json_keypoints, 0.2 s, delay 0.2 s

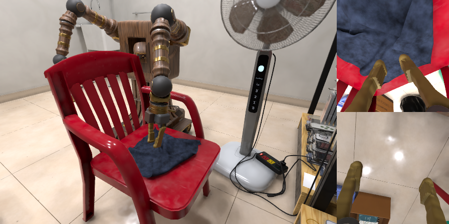R 475 -239 453, 0 0 -100, 0 100 0, 100. L 540 436 439, 16 -5 -99, 32 95 0, 24. Camera 987 797 826, -75 -50 -42, -56 83 0
{"right": {"points": [475.1, -239.0, 572.6, 474.8, -298.9, 452.6, 474.9, -178.9, 452.6]}, "left": {"points": [521.0, 442.7, 557.7, 547.4, 457.1, 439.4, 533.2, 415.0, 439.4]}}

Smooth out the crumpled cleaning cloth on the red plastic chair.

{"right": {"points": [475.1, -238.7, 572.6, 474.9, -298.7, 452.6, 474.9, -178.7, 452.6]}, "left": {"points": [526.6, 440.6, 499.9, 551.9, 456.6, 381.6, 540.6, 413.6, 381.7]}}
